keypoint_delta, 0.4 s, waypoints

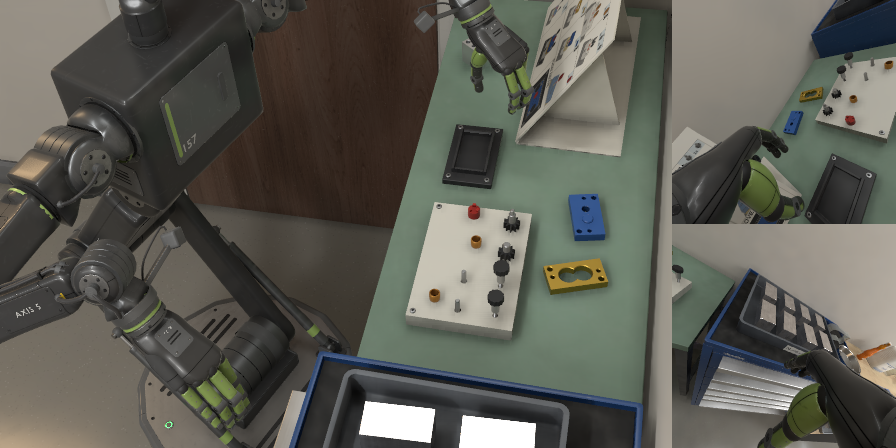R -279 1098 705, 0 100 0, 82 0 -57, 96, tips 15 -12 123, 21 106 124, 4 106 125, -13 107 122, -28 104 102. L 171 1148 1301, 1 100 -1, -70 1 71, 64, tips 15 -7 124, 24 -86 125, 6 -86 125, -10 -40 66, -21 -39 60. Base. Camera 1302, -7 74 66, 100 10 0

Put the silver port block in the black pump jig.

R499500500t500500500 L511537634501499508498499493t500500500i500500500m500500500r500500500l500500499 B500500500
